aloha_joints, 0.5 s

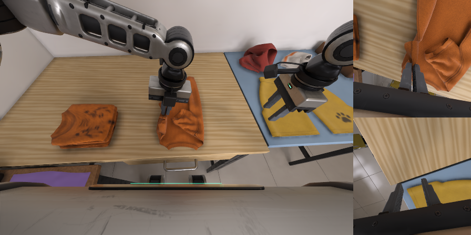R joints 101 79 -102 129 91 -88 -36, 328 -307 918, 0 0 -100, 100 -8 0, 40. L joints 104 13 -109 108 102 -83 93, 343 38 899, -4 20 -98, 4 -98 -20, 5. Torso joints 373. Base. Head 0 58. Camera 109 0 1231, 53 0 -85, 0 -100 0
[1.819, 0.230, -1.896, 1.884, 1.772, -1.444, 1.622, 0.04, 1.766, 1.379, -1.782, 2.243, 1.586, -1.537, -0.630, 0.36, 0.373, 0.000, 0.000, 0.000, 0.000, 1.013]

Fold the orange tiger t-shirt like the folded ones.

[1.743, 0.026, -1.937, 1.685, 1.794, -1.493, 1.755, 0.06, 1.765, 1.380, -1.783, 2.243, 1.585, -1.535, -0.630, 0.36, 0.373, 0.000, 0.000, 0.000, 0.000, 1.014]
